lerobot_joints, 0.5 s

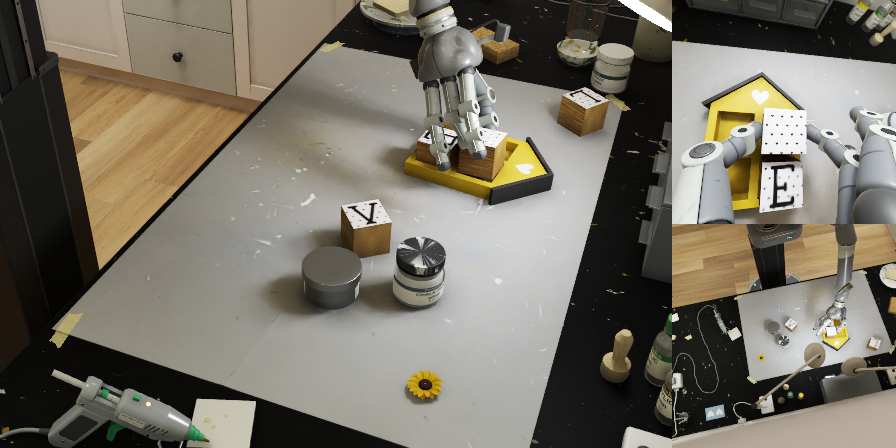R joints -46 67 -15 96 108 -24 41, 638 215 81, 52 -29 -81, -20 -95 22, 53, tips 0 -39 176, 30 95 176, 0 37 178, -30 96 176. Torso joints 921. Base. Camera 762 -943 782, -23 76 -61, 95 31 2
{"j1.pos": -46.4, "j2.pos": 67.4, "j3.pos": -14.7, "j4.pos": 96.4, "j5.pos": 107.9, "j6.pos": -24.4, "j7.pos": 41.5, "grip.pos": 35, "thumb_x.pos": 0.0, "thumb_y.pos": -39.1, "thumb_z.pos": 175.7, "index_x.pos": 30.3, "index_y.pos": 94.6, "index_z.pos": 176.2, "middle_x.pos": 0.0, "middle_y.pos": 36.8, "middle_z.pos": 177.8, "ring_x.pos": -30.3, "ring_y.pos": 96.0, "ring_z.pos": 176.2, "t1.pos": 921.2, "forward.pos": 0.0, "left.pos": 0.0, "turn_left.pos": 0.0}

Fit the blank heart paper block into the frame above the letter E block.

{"j1.pos": -43.4, "j2.pos": 66.4, "j3.pos": -13.0, "j4.pos": 96.7, "j5.pos": 107.1, "j6.pos": -21.3, "j7.pos": 38.7, "grip.pos": 25, "thumb_x.pos": 0.0, "thumb_y.pos": -31.2, "thumb_z.pos": 174.1, "index_x.pos": 30.3, "index_y.pos": 94.5, "index_z.pos": 176.3, "middle_x.pos": 0.0, "middle_y.pos": 24.6, "middle_z.pos": 175.3, "ring_x.pos": -30.3, "ring_y.pos": 96.5, "ring_z.pos": 175.9, "t1.pos": 921.2, "forward.pos": -0.2, "left.pos": 0.0, "turn_left.pos": 0.0}
